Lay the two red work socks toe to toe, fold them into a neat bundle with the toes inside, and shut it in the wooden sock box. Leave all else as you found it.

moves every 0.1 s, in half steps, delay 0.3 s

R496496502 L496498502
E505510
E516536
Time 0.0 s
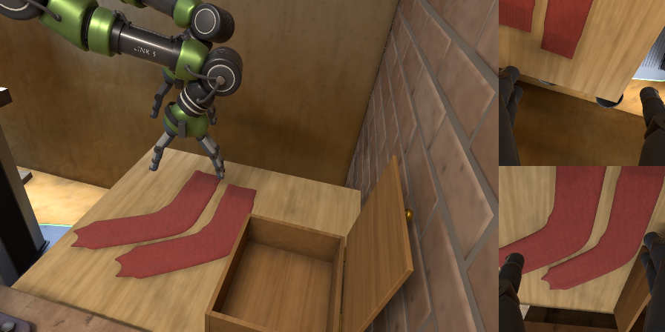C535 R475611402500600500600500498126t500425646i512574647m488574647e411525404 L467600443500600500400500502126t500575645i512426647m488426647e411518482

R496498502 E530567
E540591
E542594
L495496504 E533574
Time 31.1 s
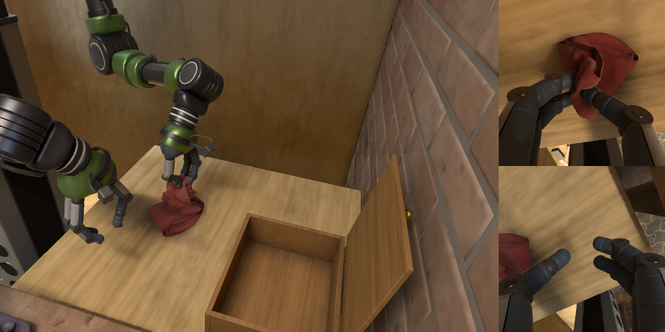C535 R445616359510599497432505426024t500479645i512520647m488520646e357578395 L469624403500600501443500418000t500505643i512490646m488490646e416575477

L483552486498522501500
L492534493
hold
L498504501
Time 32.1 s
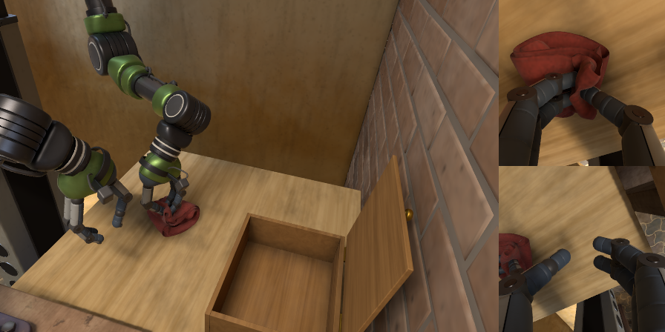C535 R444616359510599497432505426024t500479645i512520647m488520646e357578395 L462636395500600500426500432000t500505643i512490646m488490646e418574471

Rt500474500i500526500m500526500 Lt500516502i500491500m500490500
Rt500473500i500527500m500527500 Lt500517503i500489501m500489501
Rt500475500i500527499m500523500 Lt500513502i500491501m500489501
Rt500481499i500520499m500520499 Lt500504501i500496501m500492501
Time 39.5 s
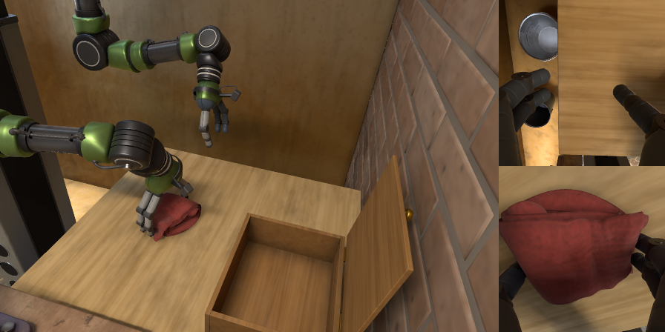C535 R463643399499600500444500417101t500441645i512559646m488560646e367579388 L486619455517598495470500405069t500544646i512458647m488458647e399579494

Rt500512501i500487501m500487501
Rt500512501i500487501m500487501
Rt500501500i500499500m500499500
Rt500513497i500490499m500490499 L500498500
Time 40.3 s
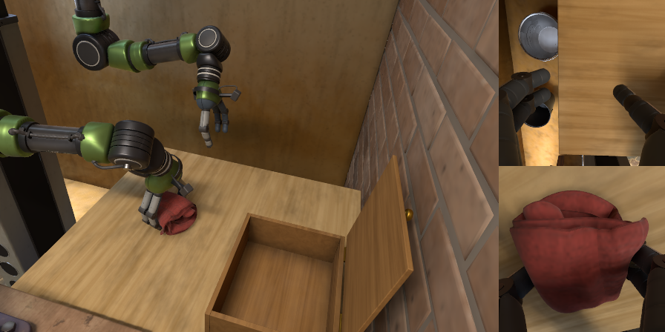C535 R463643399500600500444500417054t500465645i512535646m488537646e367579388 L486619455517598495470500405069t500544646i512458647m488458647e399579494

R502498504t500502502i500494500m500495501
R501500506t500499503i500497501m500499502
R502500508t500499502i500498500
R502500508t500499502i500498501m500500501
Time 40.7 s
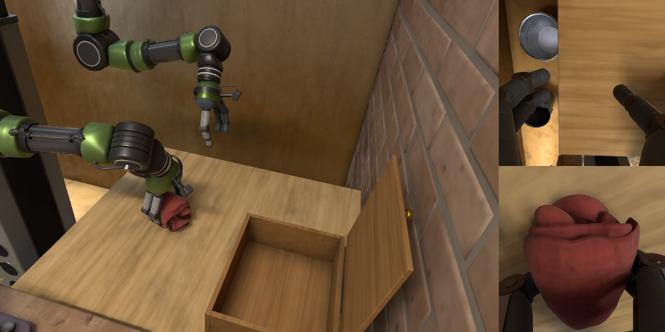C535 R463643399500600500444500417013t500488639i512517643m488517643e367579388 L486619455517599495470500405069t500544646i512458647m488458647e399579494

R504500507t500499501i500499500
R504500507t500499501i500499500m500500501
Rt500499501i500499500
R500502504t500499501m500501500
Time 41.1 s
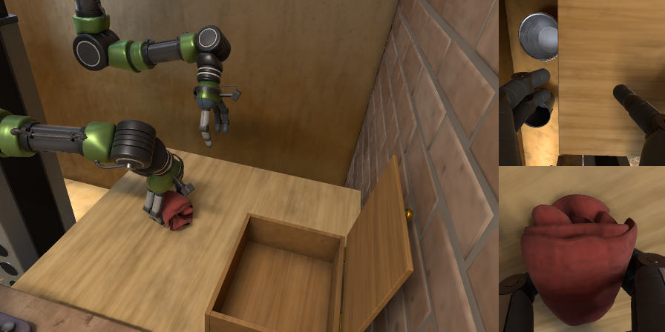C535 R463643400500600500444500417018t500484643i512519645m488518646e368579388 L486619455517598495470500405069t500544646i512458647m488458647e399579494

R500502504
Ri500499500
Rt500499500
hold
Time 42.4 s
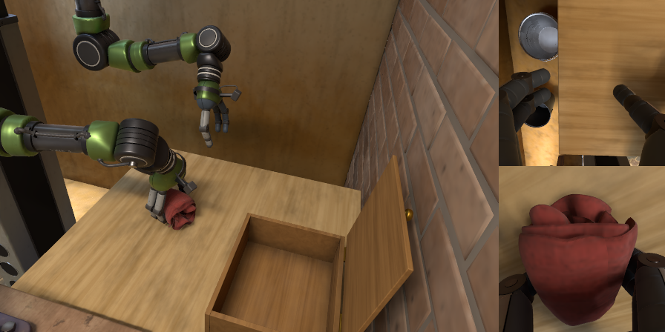C535 R464643401500600500444500417023t500480645i512520646m488521646e369579388 L486619455517598495470500405069t500544646i512458647m488458647e399579494

R503420496
R510408490
R520400482
R526394477
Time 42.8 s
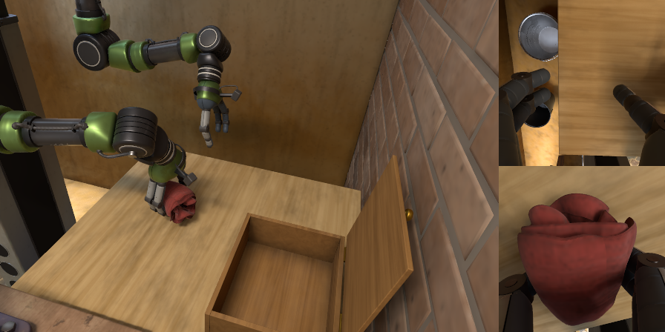C535 R464636401500600500444500417023t500480645i512520646m488521646e368579388 L486619455517599495470500405069t500544646i512458647m488458647e399579494

R529398473
R519428480
R509462491
hold
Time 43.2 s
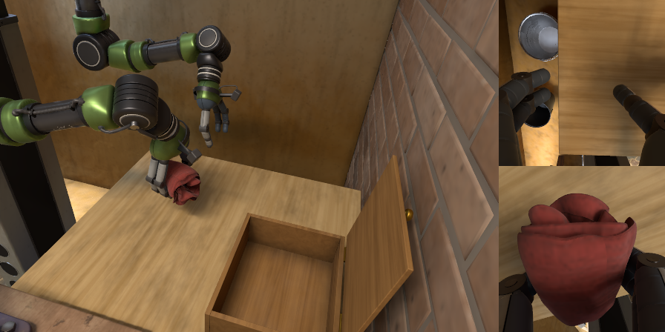C535 R468619398500600500444500417023t500480645i512520646m488521646e372578388 L486619455517598495470500405069t500544646i512458647m488458647e399579494

hold
hold
R526492468497498495500
R553486434496494489500
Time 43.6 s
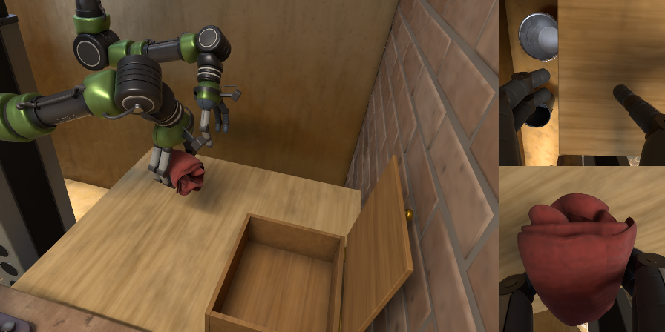C535 R470612396500600500444500417023t500480645i512520646m488521646e376578387 L486619455517598495470500405069t500544646i512458647m488458647e399579494

R575482408494492485500
R579480402493492483500
R578480400493492483500
R576480401492492482500
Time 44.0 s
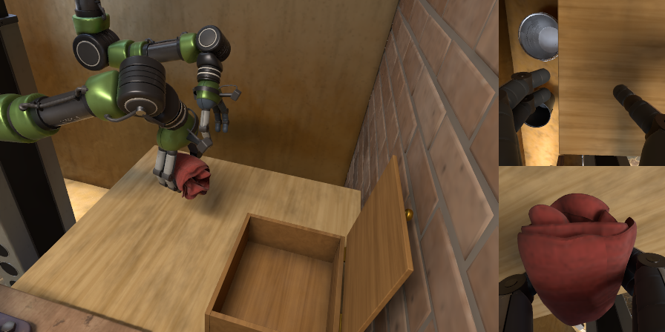C535 R475611390504600499445501416023t500480645i512520646m488521646e379578386 L486619455517598495470500405069t500544646i512458647m488458647e399579494

R579482402492492482500
R581484407493492483500
R589492412493492483500
R593500419494492485500
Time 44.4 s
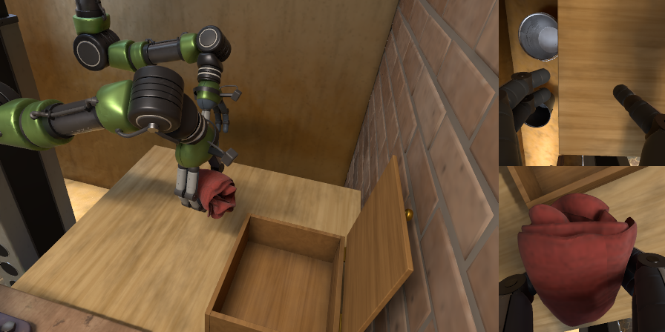C535 R489608373513599496450503414023t500480645i512520646m488521646e391576382 L486619455517598495470500405069t500544646i512458647m488458647e399579494

R598514430494494485500
R600524441495494487500
R592544452496496489500
R577562462497496490500
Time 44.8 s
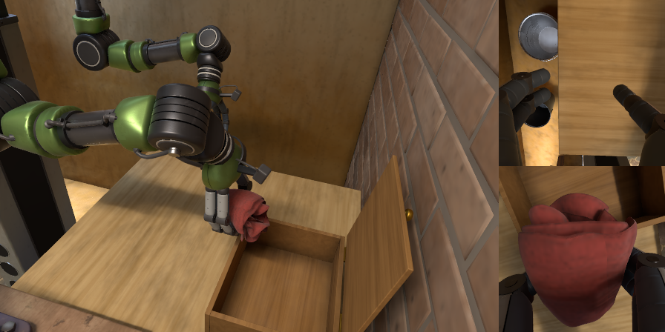C535 R505607358522597493454504411023t500480645i512520646m488521646e403571376 L486619455517598495470500405069t500544646i512458647m488458647e399579494

R553582476
R532594487
R513600495
R504598500499500498500
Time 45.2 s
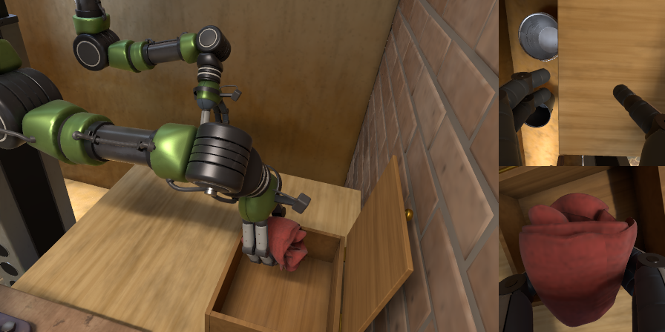C535 R521615349528596492457505410023t500480645i512520646m488521646e415564370 L486619455517598495470500405069t500544646i512458647m488458647e399579494

R500584500
R498566501
R498538501
hold
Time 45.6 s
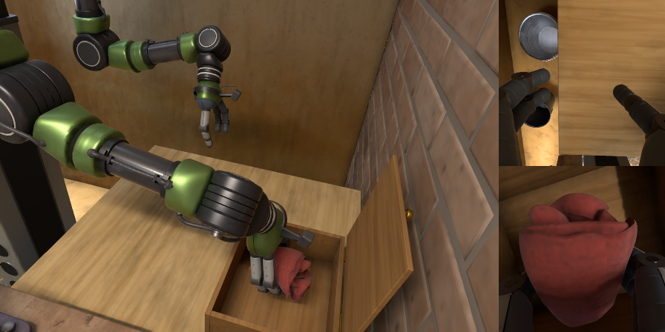C535 R524632348529595492457505410023t500480645i512520646m488521646e421559367 L486619455517598495470500405069t500544646i512458647m488458647e399579494

R498502501
hold
hold
hold
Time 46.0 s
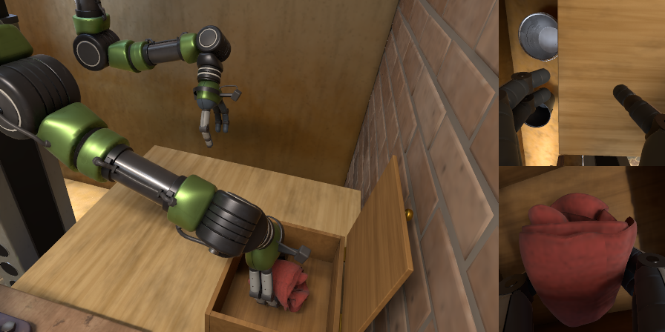C535 R524639348530595492457505410023t500480645i512520646m488521646e424557366 L486619455517599495470500405069t500544646i512458647m488458647e399579494

Rt500500501i500500501m500500501
Rt500490502i500510502m500510502
Rt500471502i500529502m500528502
Rt500460500i500539500m500539500
Rt500467498i500533498m500533498
R496500502m500526496
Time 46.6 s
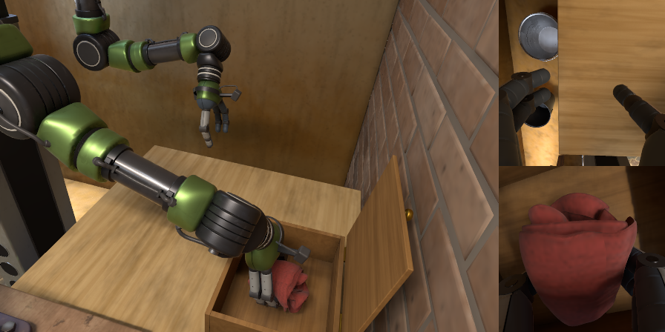C535 R524639348530595492457505410028t500478646i512522648m488523647e424557366 L486619455517599495470500405069t500544646i512458647m488458647e399579494

hold
Rm500503499
Rm500497500
Rm500496501
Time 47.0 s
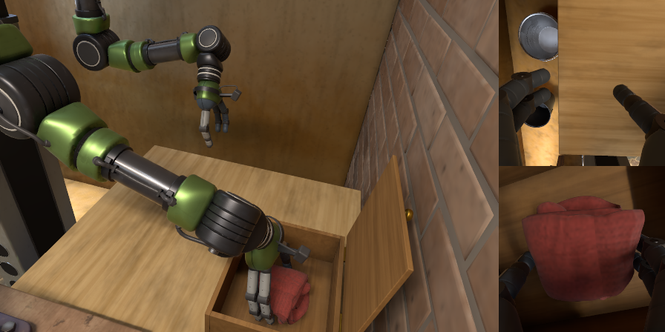C535 R524639348529595492457505410106t500438646i512561648m488562647e424557366 L486619455517598495470500405069t500544646i512458647m488458647e399579494

hold
hold
hold
hold
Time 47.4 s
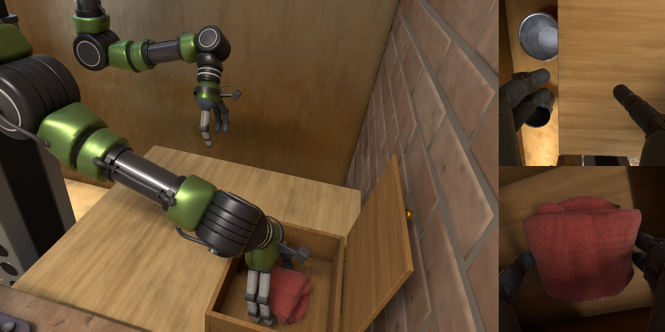C535 R524639348530595492457505410110t500436645i512563647m488564646e424557366 L486619455517598495470500405069t500544646i512458647m488458647e399579494

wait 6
R498494501
R498470501
R498444501
R498424501
R496416502
R496412502497496499500
R495406503493492499500
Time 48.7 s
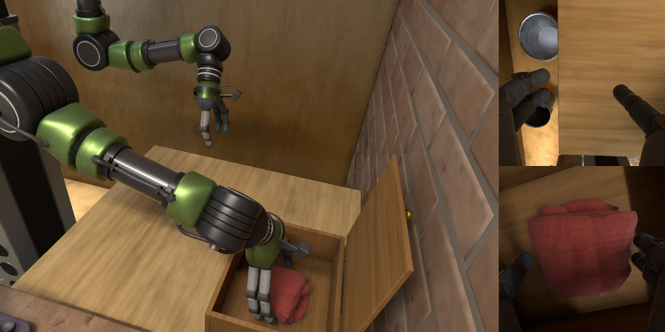C535 R524636348530595492457505410110t500436645i512563647m488563647e422558367 L486619455517599495470500405069t500544646i512458647m488458647e399579494

R492404502487484498500
R489402504480476497500
R487404505477472496500
R485412506477472496500
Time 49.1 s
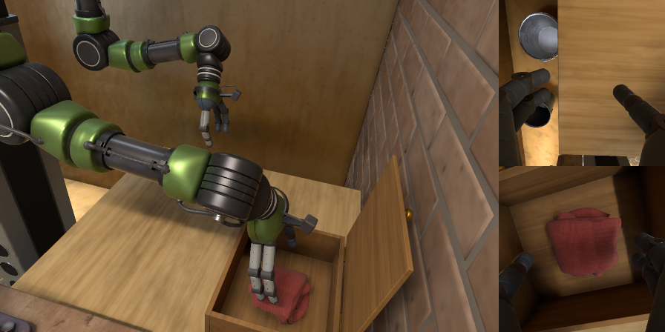C535 R524621348530595491459504409110t500436645i512563647m488563647e419561368 L486619455517599495470500405069t500544646i512458647m488458647e399579494

R489438504484480500500
hold
hold
hold
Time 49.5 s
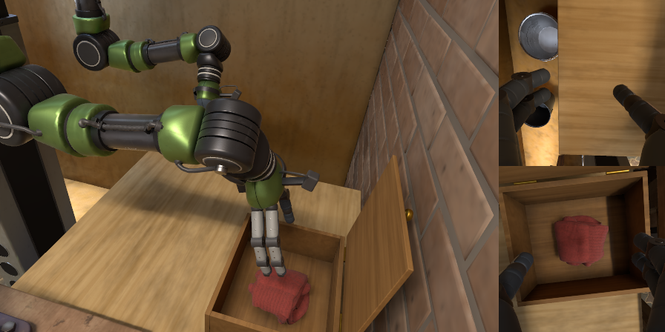C535 R522605349534593484473494404110t500436645i512563647m488563647e417562370 L486619455517599495470500405069t500544646i512458647m488458647e399579494

hold
hold
hold
hold
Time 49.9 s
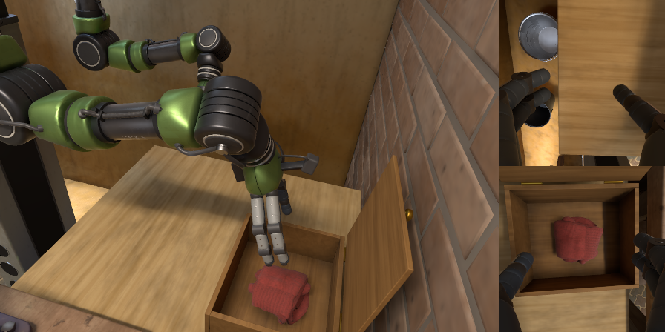C535 R522601349534592482477490403110t500436645i512563647m488563647e418562370 L486619455517599495470500405069t500544646i512458647m488458647e399579494

R499498503
hold
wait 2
R495484496485480497500t500505500i500497500m500496500
R493470492469462494500t500512500i500489500m500488500
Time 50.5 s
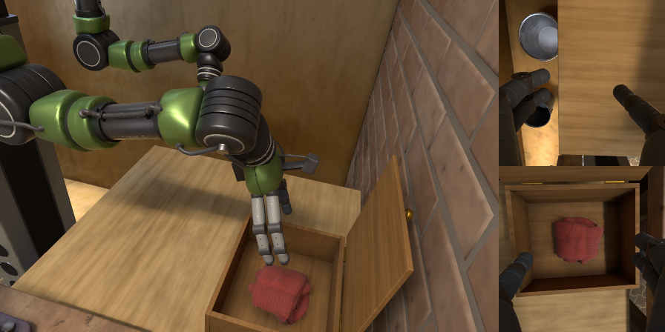C535 R522601349534592482477490403110t500436645i512563647m488563647e418562370 L486619455517599495470500405069t500544646i512458647m488458647e399579494

R493458488459448493500t500512500i500489500m500488500
R492456486455446493500t500512500i500489500m500488500
R492456486456444495500t500512500i500489500m500488500
R492456486456444495500t500512500i500489500m500488500
R496456484456444495500t500511500i500489500m500488500
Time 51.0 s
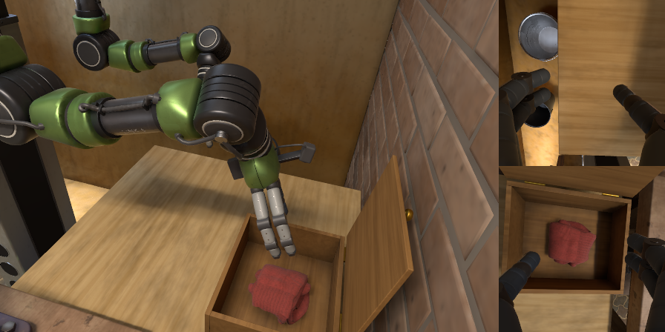C535 R521597348540588477493477403091t500446645i512555647m488554647e418563371 L486619455517599495470500405069t500544646i512458647m488458647e399579494

R499456482453444494500t500505500i500495500m500495500
R510454476453444494500t500504500i500495500m500495500
R523452471453444494500i500498500m500498500
R546448463455444493500t500511498i500492499m500492499
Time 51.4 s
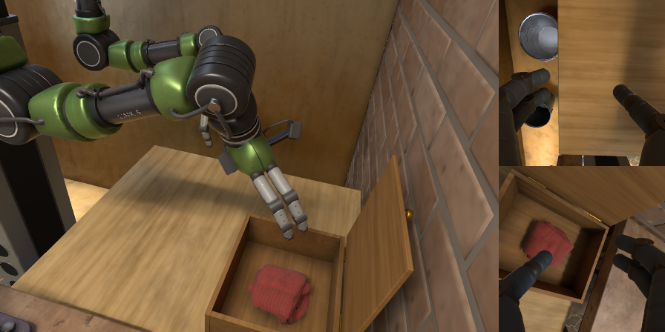C535 R521590345553580470523453415064t500460645i512542647m488540647e417563372 L486619455517599495470500405069t500544646i512458647m488458647e399579494

R566446454456446495500t500503500i500498500m500498500
R583444448456446495500t500498500i500499500m500501500
R593446445458448494500
R593464449465458494500
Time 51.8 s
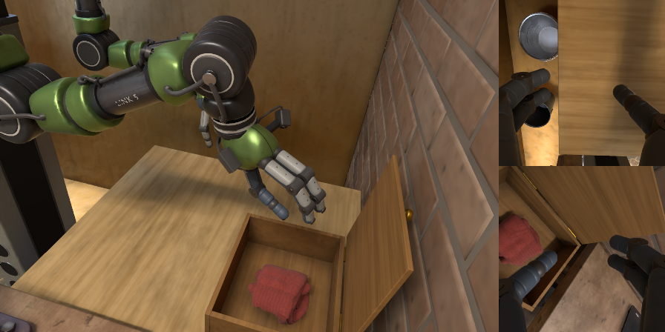C535 R525582340566569469545431442053t500465645i512537647m488535646e419562371 L486619455517598495470500405069t500544646i512458647m488458647e399579494

R587486459477472495500
R575508470487486498500
R564522479
R541534487
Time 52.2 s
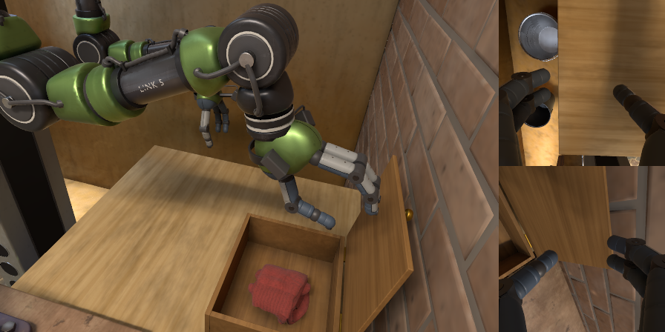C535 R540573331577559476555420476054t500464645i512536647m488535646e429553367 L486619455517598495470500405069t500544646i512458647m488458647e399579494

R520540496
R496540502
R481534506
R460520510
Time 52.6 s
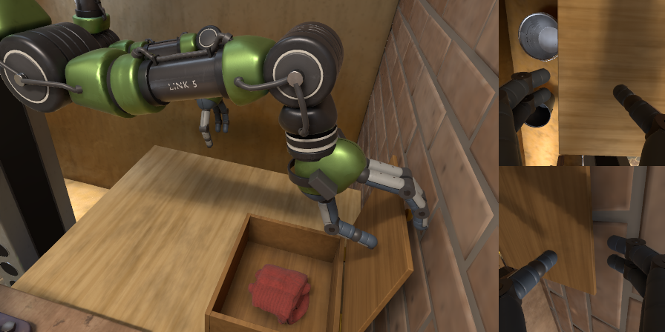C535 R552576326579558477555418484055t500464645i512536647m488536646e437543364 L486619455517598495470500405069t500544646i512458647m488458647e399579494

R442504516499500498500
R425486521499500494500
R410480527497500490500
R396490530496500489500
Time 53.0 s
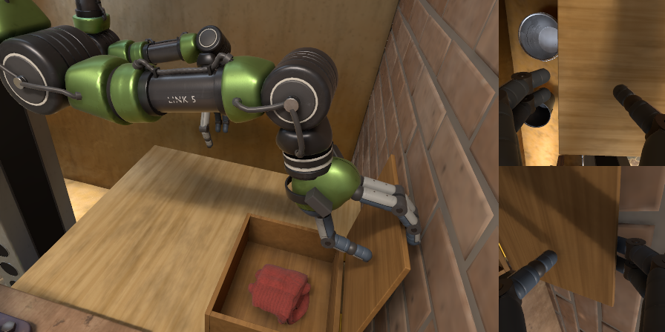C535 R551582327578558477555418484055t500464645i512536647m488536646e435546365 L486619455517598495470500405069t500544646i512458647m488458647e399579494

R386510533496500489500
R386534533498500488500
R390552533498500488500
R400568530498500488500
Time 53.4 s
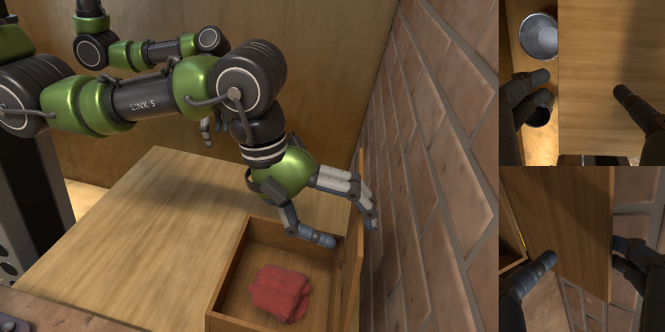C535 R537580331581554476552416485055t500464645i512536647m488536646e422559369 L486619455517599495470500405069t500544646i512458647m488458647e399579494

R410578527496500489500
R424586524496500489500
R435588519497500490500
R447586515498500492500
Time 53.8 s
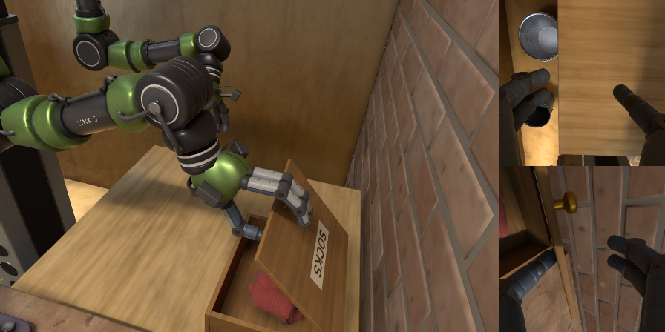C535 R518588336584548476546412486056t500463645i512536647m488536646e402571376 L486619455517598495470500405069t500544646i512458647m488458647e399579494

R457578512499500494500t500501501
R466568509
R473558508
R476542506t500502500
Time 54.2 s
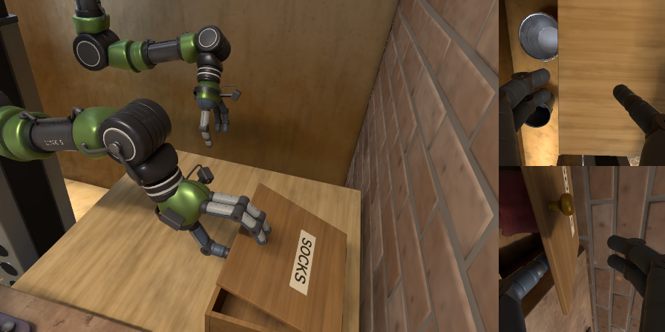C535 R507602340587542475540409488056t500463645i512536647m488536646e385577381 L486619455517598495470500405069t500544646i512458647m488458647e399579494

R478528505
R481514506
R484508504t500502499
R487510505
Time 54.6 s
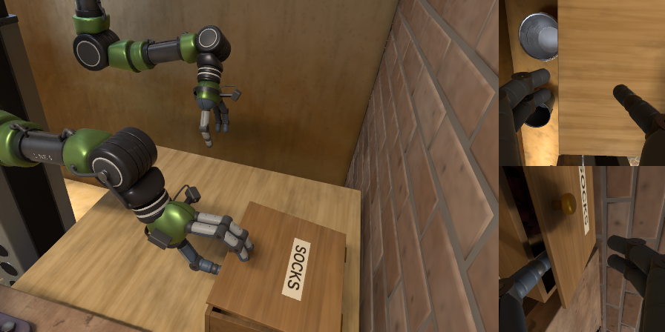C535 R502613341588541475539409488056t500463646i512536647m488536646e379578384 L486619455517599495470500405069t500544646i512458647m488458647e399579494

R484512504
R471512509t500498500
R455506513t500496500
R433490519t500494501
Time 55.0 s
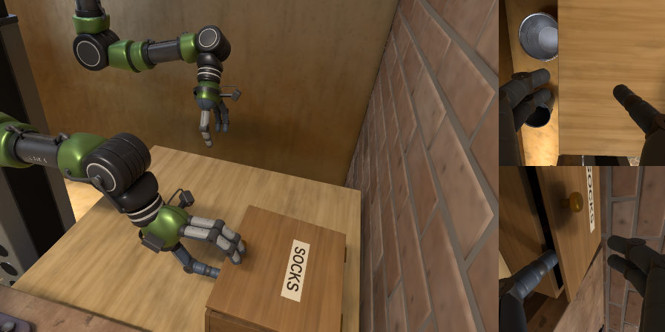C535 R499615342588540475539409488053t500466645i512536647m488536646e376578385 L486619455517598495470500405069t500544646i512458647m488458647e399579494

R415470524t500497500
R404450528
R406440529
R434450520
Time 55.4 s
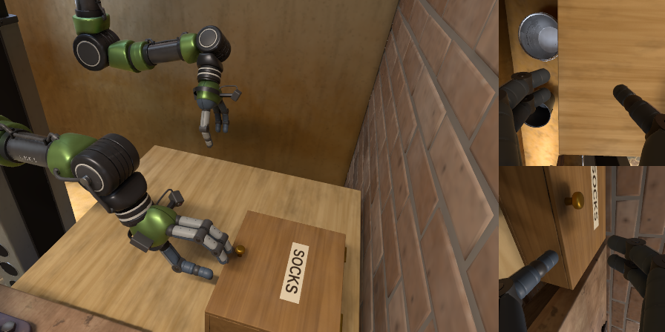C535 R493617343588541475539409488054t500464645i512536647m488536646e370579387 L486619455517599495470500405069t500544646i512458647m488458647e399579494

R465472510
hold
hold
hold
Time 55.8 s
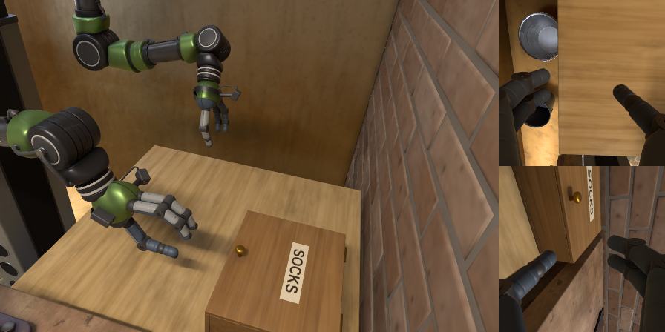C535 R478608348588541475539409488056t500463645i512536647m488536646e356578392 L486619455517598495470500405069t500544646i512458647m488458647e399579494

hold
hold
hold
hold
